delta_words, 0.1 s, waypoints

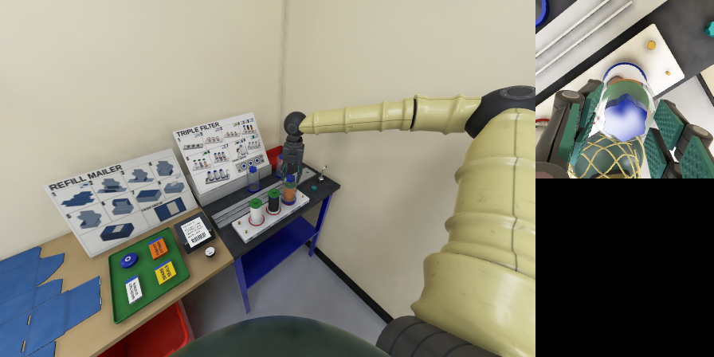R 100 480 615, 0 100 0, 97 0 -23, 52. Base. Head -16 39. Camera 1464, 0 63 78, 100 0 0

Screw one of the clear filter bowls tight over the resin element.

R right 1 ccw 35 open 1 B500500500 E502500
